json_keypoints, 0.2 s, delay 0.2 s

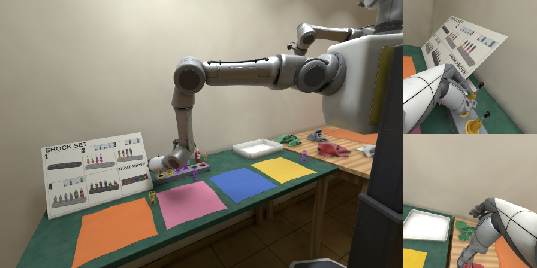R 561 31 498, 0 0 -100, 100 0 0, 104, tips 9 -10 133, 25 112 135, 7 113 135, -11 113 131. L 348 817 101, 84 6 -53, 8 -100 2, 4, tips 16 -35 134, 17 -62 135, 7 -48 68, -11 -47 60. Base. Camera -537 626 482, 97 -4 -25, -6 -100 -6
{"right": {"points": [561.6, 31.0, 618.2, 499.5, 30.8, 498.4, 623.2, 30.8, 498.1], "thumb": [8.8, -9.9, 133.1], "index": [24.9, 112.2, 134.9], "middle": [6.5, 112.7, 135.3], "ring": [-11.4, 113.1, 131.4]}, "left": {"points": [246.9, 810.2, 164.8, 349.1, 805.2, 101.0, 347.1, 829.6, 100.6], "thumb": [16.0, -34.6, 133.8], "index": [17.1, -62.2, 135.0], "middle": [7.1, -48.4, 68.2], "ring": [-10.7, -46.6, 60.5]}, "base": [0.0, 0.0, 0.000]}

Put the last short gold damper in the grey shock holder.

{"right": {"points": [561.3, 31.1, 618.3, 499.3, 30.9, 498.4, 623.0, 31.0, 498.3]}, "left": {"points": [245.8, 810.1, 147.5, 349.0, 807.0, 85.6, 347.3, 826.9, 85.1], "thumb": [17.0, -55.7, 125.9], "index": [20.2, -43.4, 127.3], "middle": [7.1, -48.4, 68.0], "ring": [-10.7, -46.7, 60.5]}}
